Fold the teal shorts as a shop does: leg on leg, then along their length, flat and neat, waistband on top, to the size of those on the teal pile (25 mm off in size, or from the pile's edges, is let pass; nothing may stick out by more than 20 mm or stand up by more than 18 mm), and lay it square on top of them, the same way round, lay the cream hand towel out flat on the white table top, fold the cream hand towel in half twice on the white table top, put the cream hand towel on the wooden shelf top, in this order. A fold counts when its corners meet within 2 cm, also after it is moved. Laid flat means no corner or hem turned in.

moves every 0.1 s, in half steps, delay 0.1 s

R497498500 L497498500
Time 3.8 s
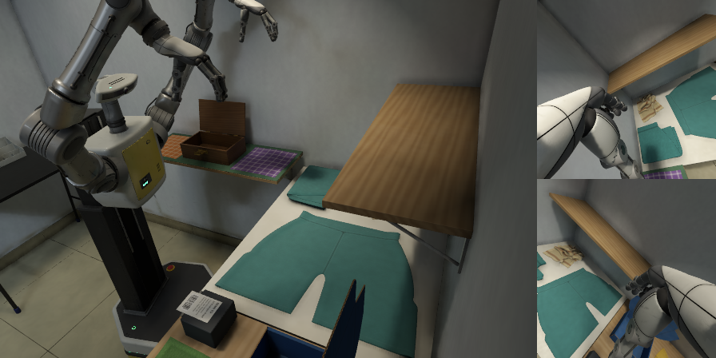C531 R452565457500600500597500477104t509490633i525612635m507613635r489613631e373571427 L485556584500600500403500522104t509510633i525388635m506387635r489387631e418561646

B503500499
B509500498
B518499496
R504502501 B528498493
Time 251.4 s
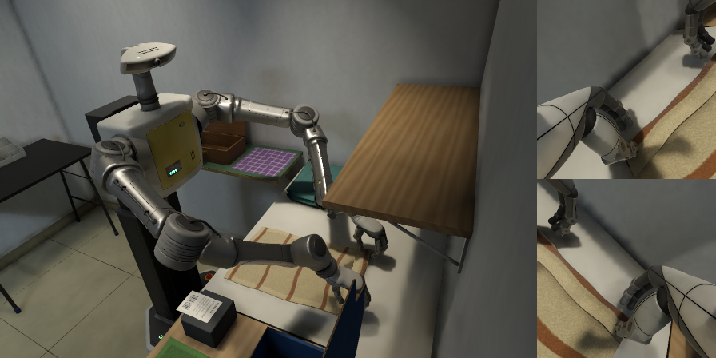C531 R539718420500600500597500477028t515528634i525573635m506573636r488573631e438629399 L566718471500600500420500560028t515471634i525428636m506427635r489427632e522632566

R495498504498504499500 L490496503498498499500
R491498509500508497500 L486498505498496496500
R486498512500512497500 L479500509498494496500
R482498514498516496500 L471500509498492496500
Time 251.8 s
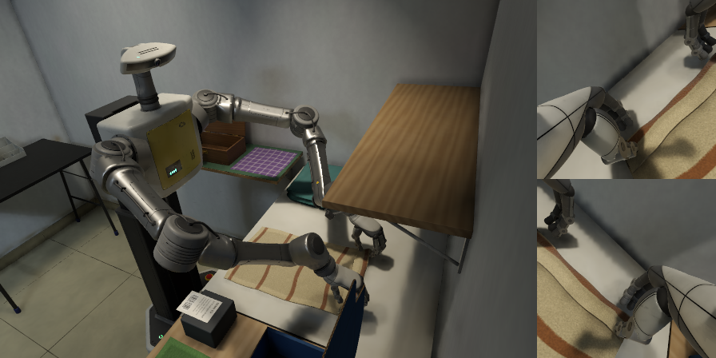C531 R538718421501600500596499474028t515528634i525573635m506573636r488573631e437630399 L564717472502600499419502559028t515471634i525428636m506427635r489427632e521633568

R480502518497516493500 L469500512498490496500
R481502516497516493500 L469502512496490495500
R482502514498514496500 L470502511498492496500
R482504514498510496500 L475506511498494499500
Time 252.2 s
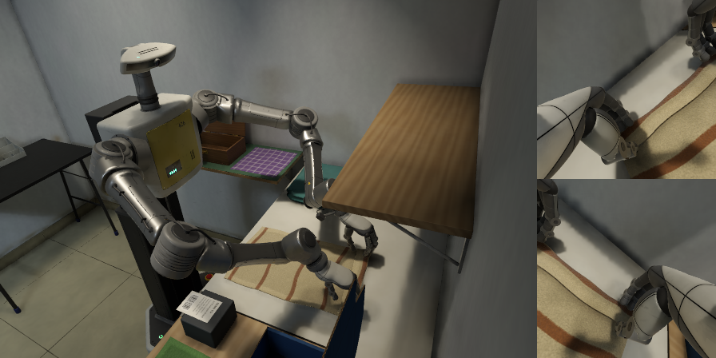C531 R535718424505600498592494462028t515528634i525573635m506573636r488573631e434634398 L558718474505600497415506553028t515471634i525428636m506427635r489427632e521637572

R485506511500506497500 L479508509498496499500e498508503
R484512508 L484510508
R488516506 L486516505
R489520505 L489520505
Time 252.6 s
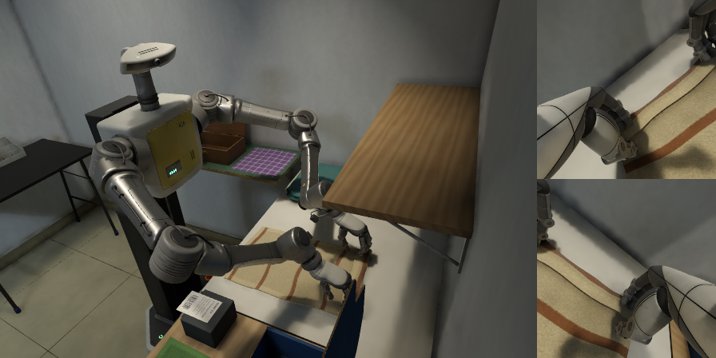C531 R532720426507600497591493459028t515528634i525573635m506573636r488573631e433637398 L554720476506600496414507550028t515471634i525428636m506427635r489427632e520639574

R493518503e503512507 L492518504
R496512502e507506507 L496512502
R498504503
Rt500503500i500499500m500498499r500497500
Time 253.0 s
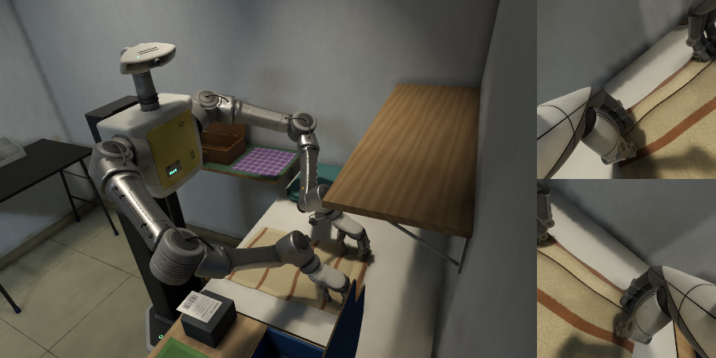C531 R531723427507600497591493459028t515528634i525573635m506573636r488573631e433639398 L553723476506600496414507551028t515471634i525428636m506427635r489427632e519641574

Rt500507499i499497500m500497499r500495500
Rt501512498i499494499m500496499r500495500
Rt500509498m500496499r500496500
Rt500504499i500497499m500497500r500497500
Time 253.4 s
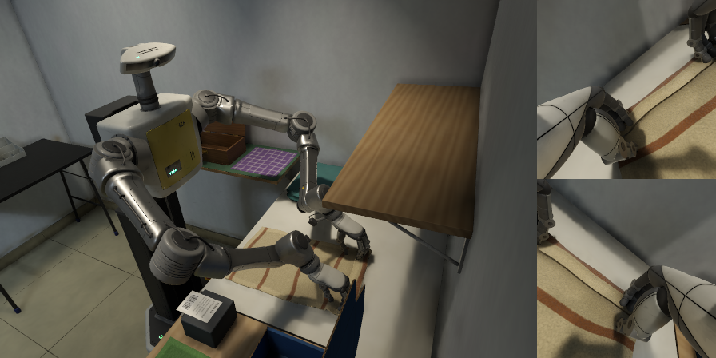C531 R531724427507600497591493459017t516536633i524569635m506570635r488568631e433639398 L553723476506600496414507551028t515471634i525427636m506427635r489427632e519642574

Rt499500500r500497500
Rt499498501
Rt499497501i500501501
R497500500t499497501r500499500
Rr500499500 Lt500501500i500499499r500499500
R500500500t498493502i501506502m500505502r500504501 L499502502t499505500i500495499m501496500r500495500
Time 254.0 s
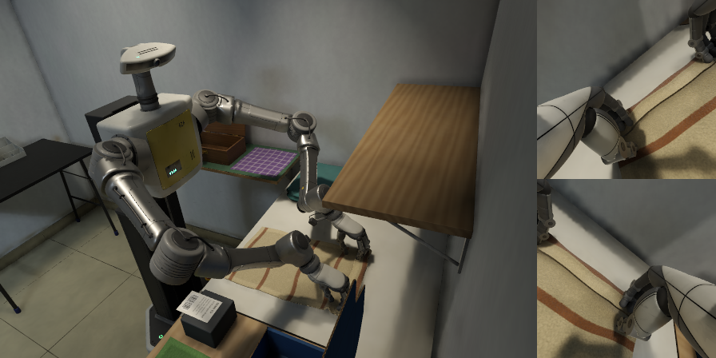C531 R531724427507600497591493459017t516535633i524568635m506568635r488565631e433639398 L553723476506600496414507551028t515471634i525427635m506427635r489427632e519642574

R502500497t496477503i501522504m500522504r500518504 L503502500t498509500i500491499m501492500r500492500
R505500496t494461501i501535502m500534503r500534502 L504502498t498514500i500486500m501486500r500490500
R505502496t494464499i500536499m500536500r500538500 L506502499t497518499i500483500m500483500r500489500
R504504498t495465494i499531494m500530497r500528498 L504502498502500501500t497521499i500482500m500481500r500489500
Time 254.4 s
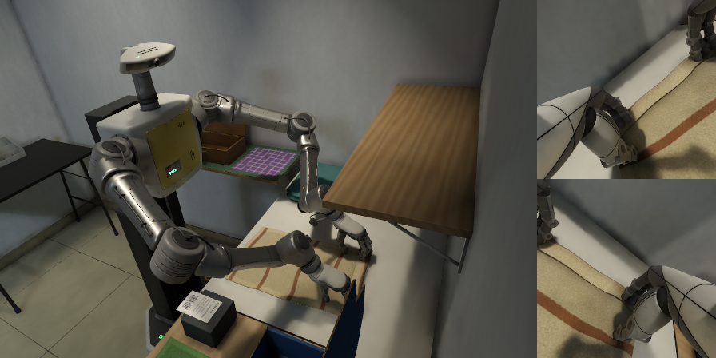C531 R532723427507600497591493459064t512513637i525594639m506592638r488589635e433639399 L554723475506600496414507551044t514478634i525417634m507418635r489418632e519642573

R502504497500500503500t496473492i499517495m500523495r500517497 L504500498t496523498i500482499m499481499r500489500
R502502497t497480493i500504499m500508498 L504500498t496524498i500483499m499481499r500489500
R505498496m500499500 L506500499t496524497i500484498m499482498r500489500
R504496498t499496498i500496501 L504500498t497521497i500487499m500484499r500488499
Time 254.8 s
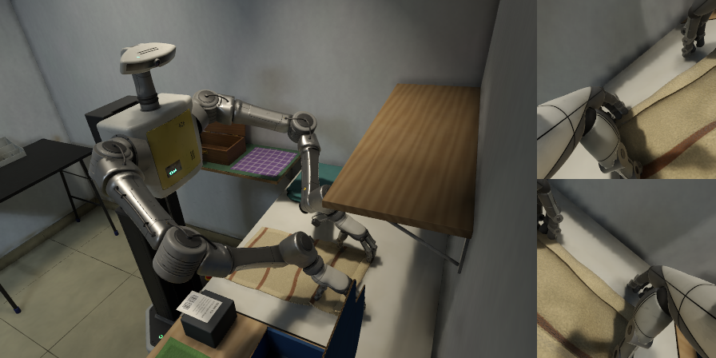C531 R533724426505600498591495459104t508480629i525615634m506617634r488612632e434639399 L555724475505600497414506551091t510502632i525394634m506395634r489404632e519641572

R504496498t500501500i500498501 L504500498499500502500t498515497i500497501m500496501r500489499
R505498496t501509503 L504498498t498512496i500503503r500490500
R505498496500500500500t501510504 L504496498500500500500t499506497i500502502m500503502r500493500
R504498498t501509504 L504498498t500498501r500495500
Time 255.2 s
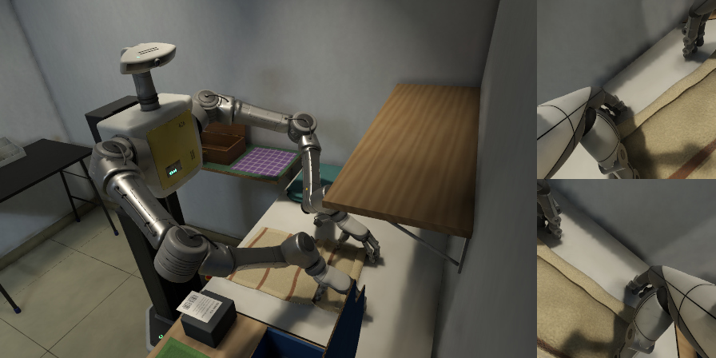C531 R534724425505600498591494459104t508483630i525613635m506613635r488613632e435639400 L556724474504600497414505551104t507522628i525388635m506387634r489390631e519641571

R504498498t501506502 L504498498t501490505r500498500
R504498498500500500500t501505502 L506498499502500501500t501488505
R504498498t501505502 L507498497
R507498497500500500500 L505498496t501494502
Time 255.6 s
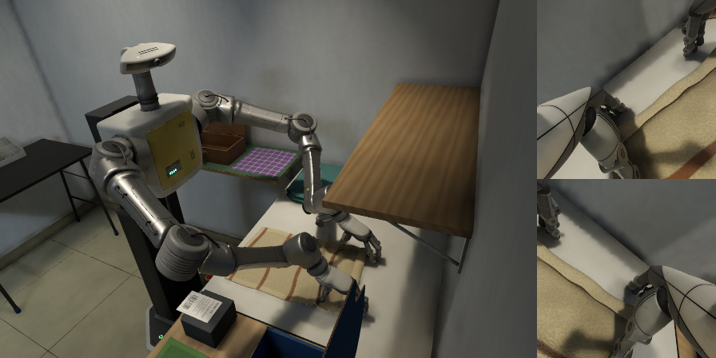C531 R536724425504600498591495459104t509489633i525612635m506613635r488613632e435639400 L558724474504600498414504551104t508514632i525389635m506387635r489387631e519641570

R507498497 L502498497
R504500498500500500500 L504500498500500500500t501496501
R504500498 L504500498
R504498498500500500500 L504498498
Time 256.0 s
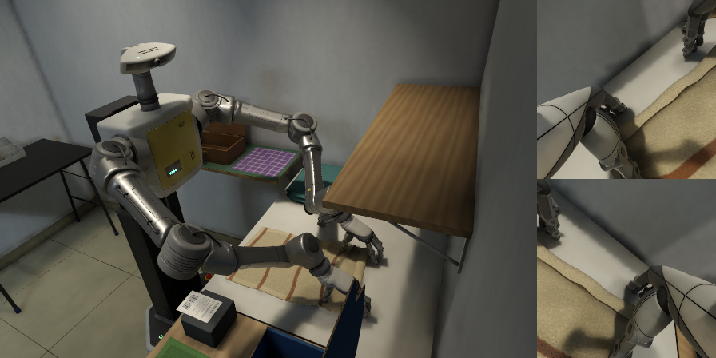C531 R537724424504600498591496459104t509491633i525612635m506613635r488613632e436639401 L559724473503600498414504551104t509510633i525389635m506387635r489387631e519641569

R504498498 L504498498500500500500
R504500498500500500500 L505498496
R504500498 L505498496500500500500
R505498496t500501500 L504498498
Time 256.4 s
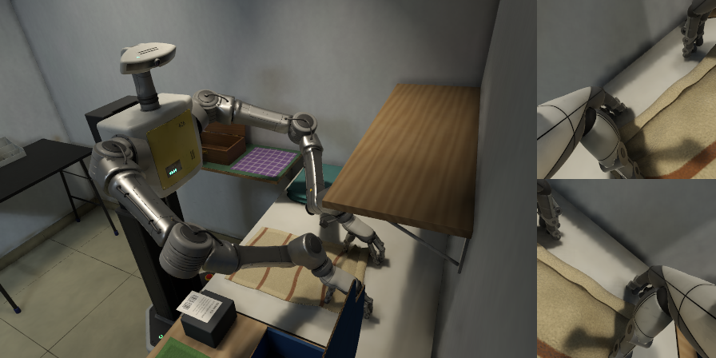C531 R538724423503600498591496459104t509491633i525612635m506613635r488613632e437638402 L560724472503600498414503551104t509509633i525389635m506387635r489387631e519640568

R505498496500500500500 L504498498500500500500
R504498498 L504498498t500499500
R504498498502500501500t500499500 L506498499
L503498500500500500500
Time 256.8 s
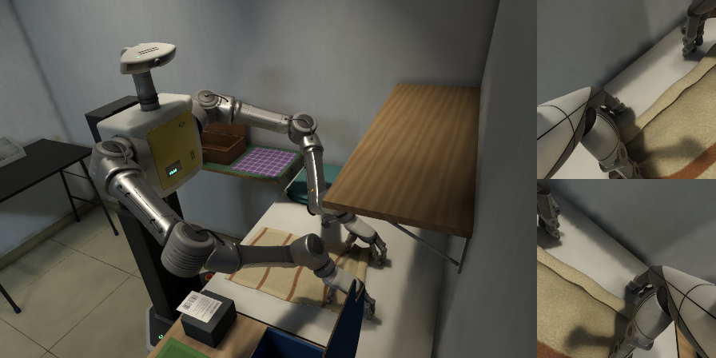C531 R540724423503600499591497459104t509491633i525612635m506613635r488613632e438638403 L561724472502600499414503551104t509509633i525389635m506387635r489387631e519640567

R500498500
Lt500498500
Lt500497500
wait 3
L500498500
hold
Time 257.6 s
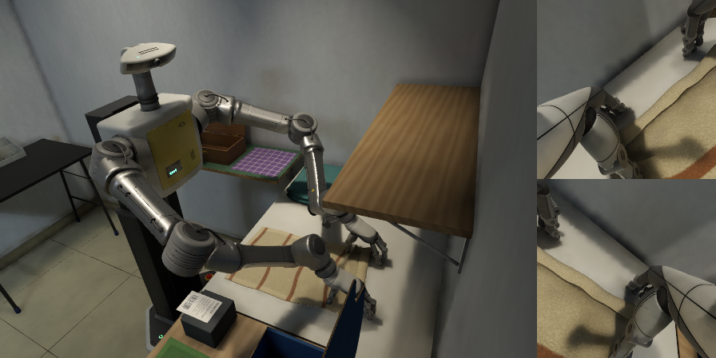C531 R540724422502600499591498459104t509490633i525612635m506613635r488613632e439638403 L562724471502600499414503551102t509506633i525389635m506387635r489387631e519640567

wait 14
Rt500499500
hold
hold
hold
hold
Rt500501500
hold
hold
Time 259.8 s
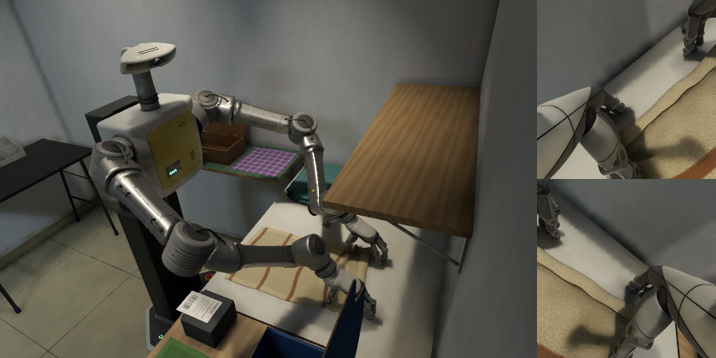C531 R540724422502600499591497459104t509490633i525612635m506613635r488613632e439638403 L562724471502600499414503551102t509506633i525389635m506387635r489387631e519640566

hold
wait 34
R499492502 L497492500502500501500e501488491
R497482500500500503500 L497484500502500504500
R496474502503500507500e513470502 L496474502503500507500t500502500
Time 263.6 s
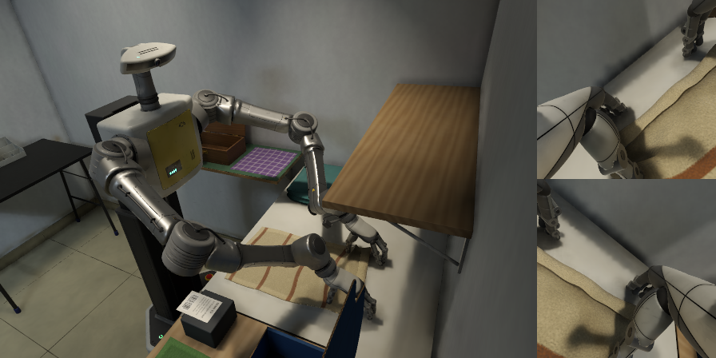C531 R540723423502600499591498459104t509490633i525612635m506613635r488613632e439638403 L562723471501600499414502551102t509506633i525389635m506387635r489387631e520639566

R495470504503500510500 L495470504504500508500t499503500
R490472507505500511500 L490472507506500509500t499504500
R483476510506500512500 L480478510507500510500
R472482515507500515500 L470482518508500513500
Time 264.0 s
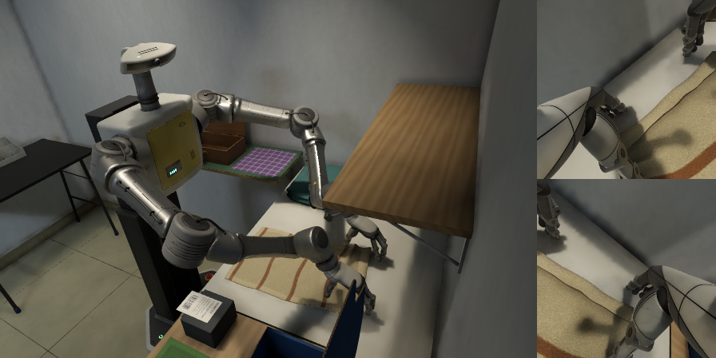C531 R538718424495600502591505459104t509490633i525612635m506613635r488613632e440631402 L560718473495600502414495550104t509510633i525389635m506387635r489387631e521633566

R464484519507500515500 L462484525509500514500
R461486524505500514500 L457486528508500513500e506474509
R461488524506500512500 L456488527506500512500
R466492520505500511500 L464492523506500509500
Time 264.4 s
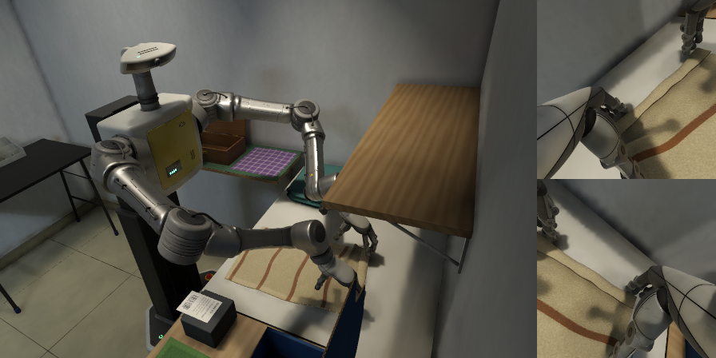C531 R531715428486599507590516459104t509490633i525612635m506613635r488613632e440626400 L552715478486599508415484550104t509511633i525389635m506387635r489387631e523628569

R474498516503500507500 L472496515505500506500
R483508510 L483508510
R489520505e505510506 L489520505
R494522501 L493522503
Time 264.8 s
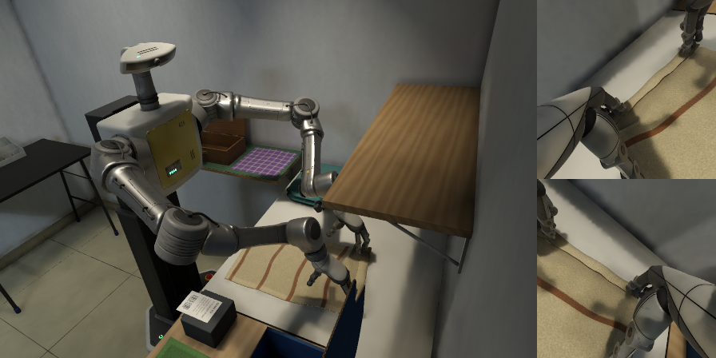C531 R526716431482598509589520459104t509490633i525612635m506613635r488613632e438625399 L547716481482598510415479549104t509511633i525389635m506387635r489387631e523626571

R497518500 L496518502
L499510502
R498502503
hold
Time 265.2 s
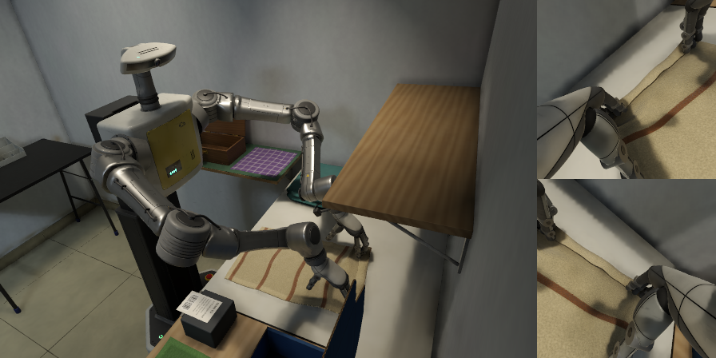C531 R526719431482598509589520459104t509490633i525612635m506613635r488613632e439627400 L547719481482598510416479549104t509511633i525389635m506387635r489387631e522629571

hold
R505498496 L504498498
R513498492 L512498494
R516498492 L516498492
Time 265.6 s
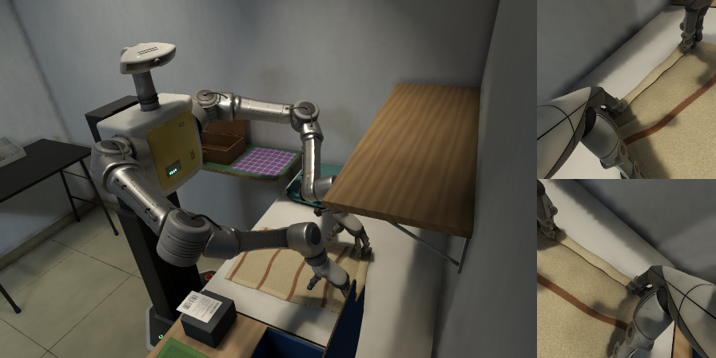C531 R527719430482598509589520459104t509490633i525612635m506613635r488613632e439627400 L548719480482598510415479549104t509511633i525389635m506387635r489387631e522629570

R516498492 L516498492
R516496492500500500500 L514498491
R516496492 L514498491
R516498492 L516498492
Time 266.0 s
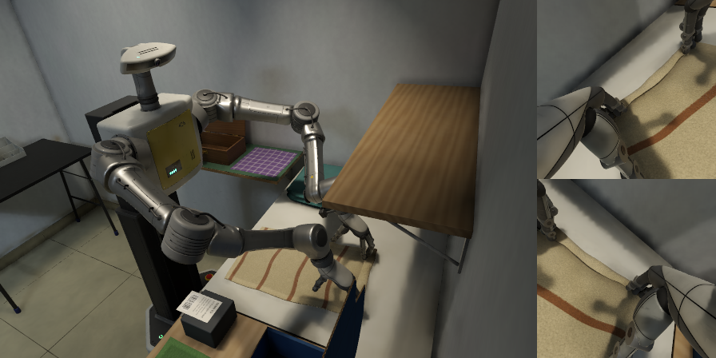C531 R531719428481598509589521459104t509490633i525612635m506613635r488613632e441627402 L551719478482598510416479549104t509511633i525389635m506387635r489387631e522629568

R516500492 L516498492
R513498492 L515498493
R514498491 L515498493e498498479
R515498493 L516498492
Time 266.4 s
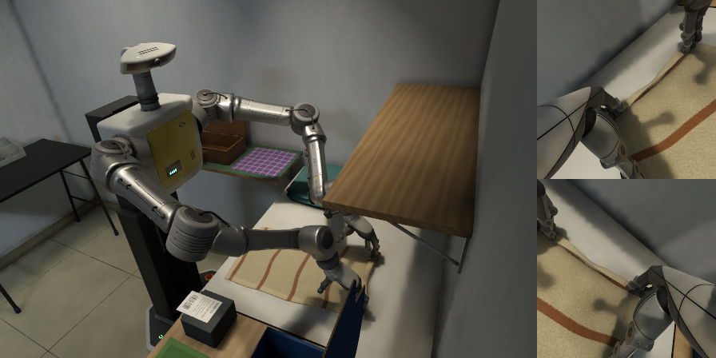C531 R534719426481598509589521459104t509490633i525612635m506613635r488613632e443628404 L555719477482598511416479549104t509511633i525390635m506388635r489387631e522630565

R516498492 L516498492
R514498491 L514498491
R514498491 L514498491
R515498493 L516498492
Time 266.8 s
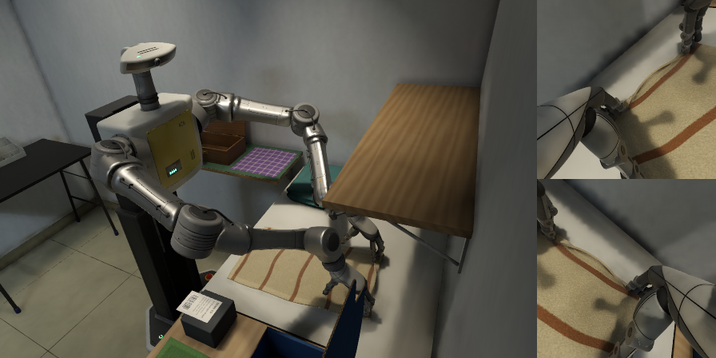C531 R538719424481598509589521459104t509490633i525612635m506613635r488613632e445628406 L559719474482598510416479549104t509511633i525390635m506388635r489387631e522629562

R515498493 L515498493m501498499
R513498492 L515500493
R513498492 L513500492
R508500496 L508498496m500499500
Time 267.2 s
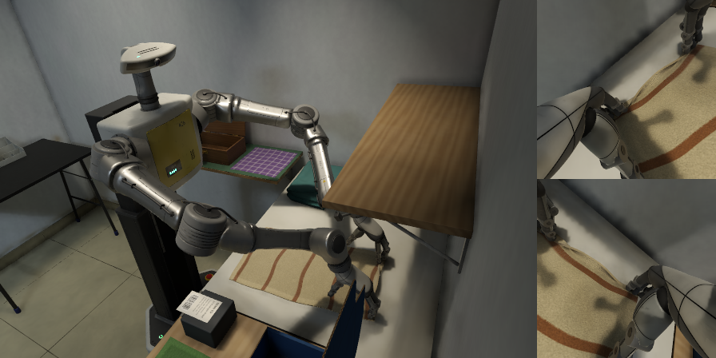C531 R542719422481598509589521459104t509490633i525612635m506612635r488613632e447629409 L562720473482598510416479549104t509510633i525390635m507387635r489387631e521630559

hold
hold
R497496500
L497498500m499500501
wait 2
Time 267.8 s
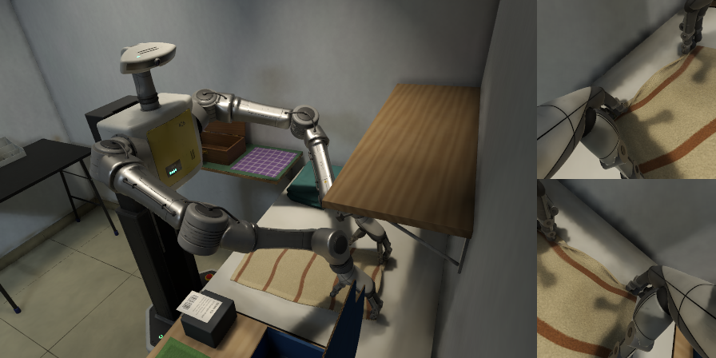C531 R543719422481598509589521459104t509490633i525612635m506612635r488613632e448630410 L563719472482598510415479549104t509510633i525390636m507387635r489387631e521630558

R498498499 Lm500501500
Rm500501500
R497498500
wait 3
R501498498 L500498500
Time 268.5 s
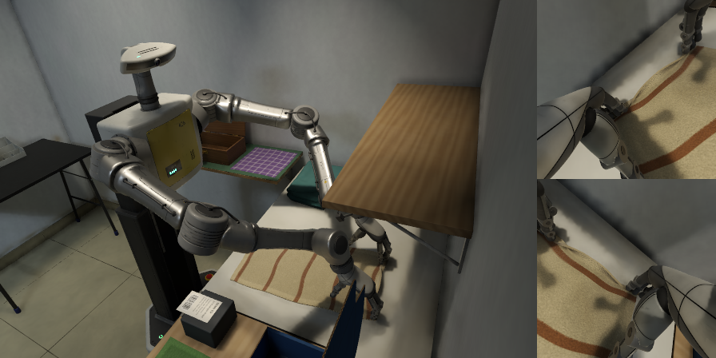C531 R543719422481598509589521459104t509490633i525612635m506613635r488613632e448630410 L563719472482598510415479549104t509510633i525390636m506387636r489387631e521630558

R504498498e514500515 L504498498
R508496496 L509496494
R512492494 L512494494
R512486494 L512488494m500499499
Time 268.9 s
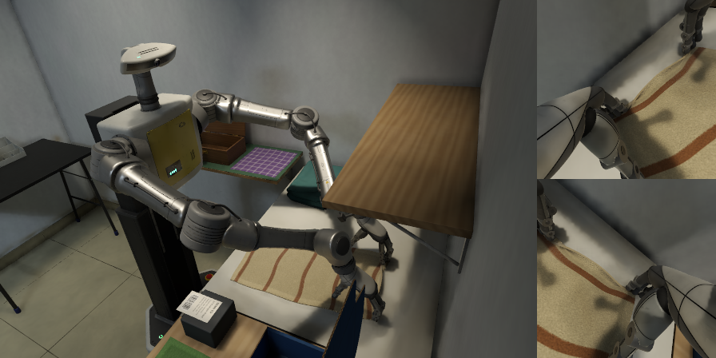C531 R544719421481598509589521459104t509490633i525612635m506613635r488613632e449629411 L565719471482598510416479549104t509510633i525390636m506388636r489387631e521630557

R508482496 L511482495
R505476496 L508476496
R504474498 L504474498e501486486
R500474500498500499500 L500474500498500499500
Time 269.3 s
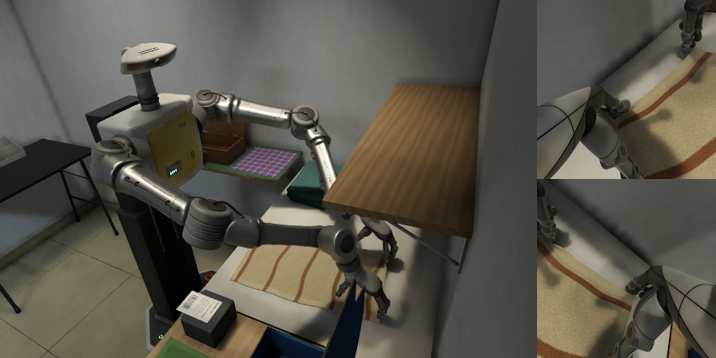C531 R547715420481598509589521459104t509490633i525612635m506613635r488613632e450628412 L567716470482598510416479549104t509510633i525390635m506387635r489387631e521629555

R497476500498500496500 L496474502498500496500
R493476503496500492500 L495476504496500492500
R490474503495500489500 L492476504494502491500
R489476505494500488500 L491478506493500490500
